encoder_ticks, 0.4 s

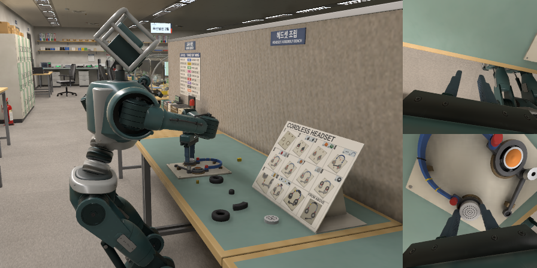R joints 75 -13 -89 77 -105 91 -50, 356 162 39, 0 0 -100, -64 -76 0, 45. L joints 110 118 -88 134 -83 111 17, 202 449 182, 0 0 -100, -1 -100 0, 37. Torso joints 329. Base. Camera -121 -1472 517, 30 93 -21, 95 -31 0
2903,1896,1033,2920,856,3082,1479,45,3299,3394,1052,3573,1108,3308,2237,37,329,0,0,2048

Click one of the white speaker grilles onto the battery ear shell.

2902,1896,1032,2919,855,3080,1478,57,3299,3394,1051,3573,1108,3308,2237,37,329,0,0,2048
